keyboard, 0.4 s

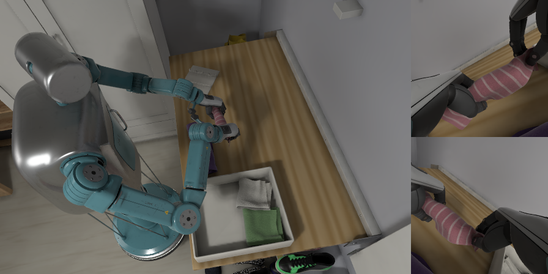R -11 959 612, -6 97 23, 94 -2 33, 1, tips 16 41 123, 22 56 125, 4 58 125. L -53 992 737, 9 98 -17, -94 3 -34, 3, tips 15 -41 122, 21 -59 124, 4 -59 124. Base. Camera 1915, -9 84 54, 99 11 0

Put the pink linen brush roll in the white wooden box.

R> x1 L> x3 B -10 -8 -0.5
